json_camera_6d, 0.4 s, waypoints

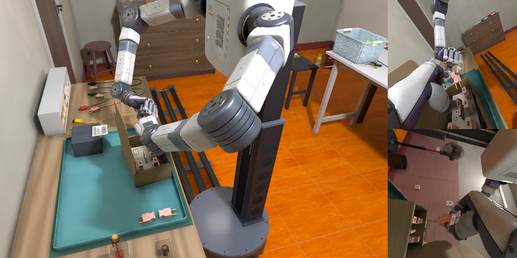R -174 -17 1107, 15 83 -54, 94 -28 -18, 8, tips 16 30 124, 16 61 125, 6 46 63, -10 42 56, -22 42 51. L -147 24 1045, -6 44 90, 39 84 -38, 26, tips 15 -18 124, 15 -76 126, 6 -43 73, -10 -40 65, -21 -40 58. Base. Camera 792, 1 -81 -59
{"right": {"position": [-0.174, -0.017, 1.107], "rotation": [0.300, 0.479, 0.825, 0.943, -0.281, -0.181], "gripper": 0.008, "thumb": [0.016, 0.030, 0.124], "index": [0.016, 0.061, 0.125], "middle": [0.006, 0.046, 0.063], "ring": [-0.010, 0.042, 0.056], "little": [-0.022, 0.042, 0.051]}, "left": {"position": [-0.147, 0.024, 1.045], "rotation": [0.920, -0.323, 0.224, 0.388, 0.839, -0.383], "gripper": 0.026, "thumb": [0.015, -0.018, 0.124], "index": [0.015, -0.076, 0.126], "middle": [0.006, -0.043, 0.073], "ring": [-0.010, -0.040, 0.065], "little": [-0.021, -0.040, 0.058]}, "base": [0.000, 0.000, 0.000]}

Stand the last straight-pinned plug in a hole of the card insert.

{"right": {"position": [-0.173, -0.009, 1.101], "rotation": [0.447, 0.368, 0.815, 0.892, -0.113, -0.438], "gripper": 0.000, "thumb": [0.017, 0.045, 0.119], "index": [0.018, 0.044, 0.119], "middle": [0.006, 0.046, 0.063], "ring": [-0.010, 0.042, 0.057], "little": [-0.021, 0.041, 0.051]}, "left": {"position": [-0.134, 0.074, 1.018], "rotation": [0.933, -0.219, 0.285, 0.336, 0.813, -0.475], "gripper": 0.024, "thumb": [0.015, -0.023, 0.125], "index": [0.015, -0.074, 0.126], "middle": [0.006, -0.044, 0.074], "ring": [-0.010, -0.040, 0.066], "little": [-0.021, -0.039, 0.059]}, "base": [0.000, 0.000, 0.000]}
